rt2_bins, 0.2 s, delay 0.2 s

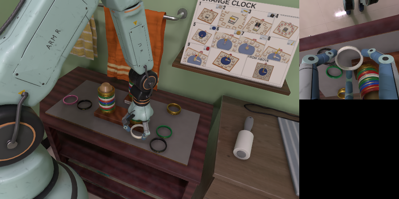R 329 -152 837, 0 0 -100, 67 74 0, 68, tips 0 -42 146, 37 21 146, -36 21 146. Base. Camera -165 -337 1411, 75 24 -62, 36 -93 8

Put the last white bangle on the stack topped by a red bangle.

0 137 137 164 128 128 128 159 128 128 128 128 128 128 128 128 128 128 128 128
